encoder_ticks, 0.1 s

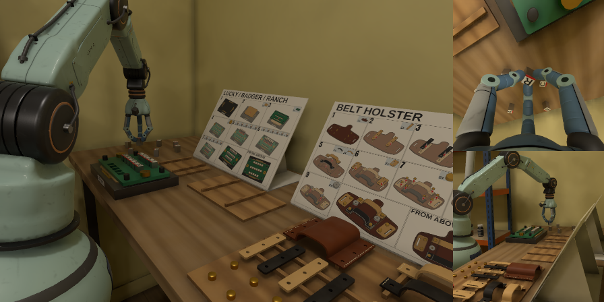R joints -48 41 74 -7 59 -66, 393 451 85, 0 1 -100, -45 89 1, 17, tips 0 -16 146, 15 8 146, -15 7 146. Torso joints 259. Base. Camera -112 -523 337, 68 68 -27, 71 -70 3
1503,2517,2885,1967,2722,1300,17,0,-16,146,15,8,146,-15,7,146,259,0,0,2048

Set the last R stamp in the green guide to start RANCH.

1488,2420,3017,1962,2687,1412,3,0,-9,143,5,3,141,-4,2,141,259,0,0,2048
